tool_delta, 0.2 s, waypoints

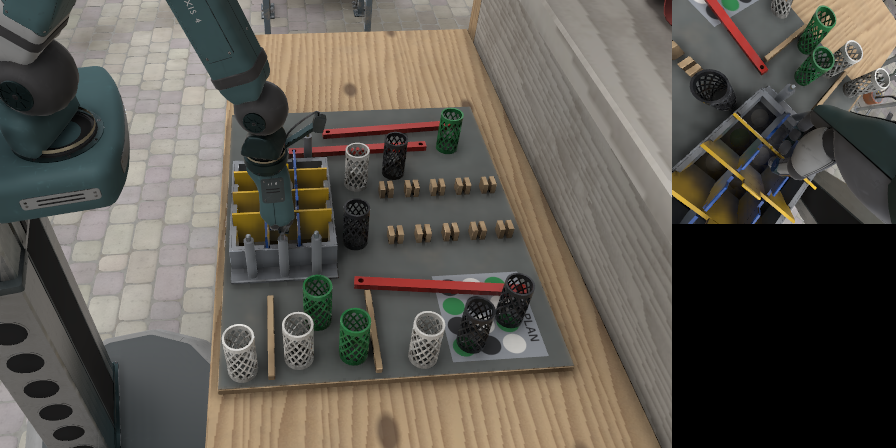R -82 746 762, -6 80 60, 11 60 -79, 0, tips 17 35 124, 20 49 107, 7 43 69. Base. Camera 843, 1 71 70, 100 -2 0

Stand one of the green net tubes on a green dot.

R500495494500500500507t500487497i498514501m500500505 B500500500
